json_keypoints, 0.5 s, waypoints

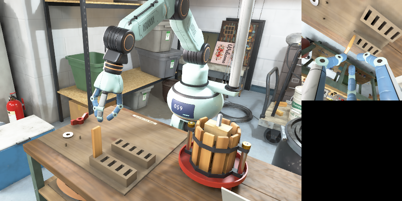R 687 15 207, 25 -8 -96, -3 100 -9, 29, tips 0 -23 146, 20 11 146, -19 11 146. Base. Camera 1121 528 549, -74 -54 -39, -60 80 4
{"arm": {"points": [656.7, 24.5, 322.3, 687.6, -9.7, 208.8, 686.3, 39.4, 204.4], "thumb": [0.0, -22.8, 146.2], "index": [19.9, 11.4, 146.4], "middle": [-19.2, 11.4, 146.4]}, "base": [0.0, 0.0, 0.000]}

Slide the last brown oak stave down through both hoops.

{"arm": {"points": [667.8, 6.4, 306.6, 700.0, -27.7, 193.4, 699.4, 21.4, 189.2], "thumb": [0.0, -23.3, 146.5], "index": [20.4, 11.5, 147.0], "middle": [-19.1, 11.4, 146.5]}, "base": [0.1, 0.0, 0.000]}
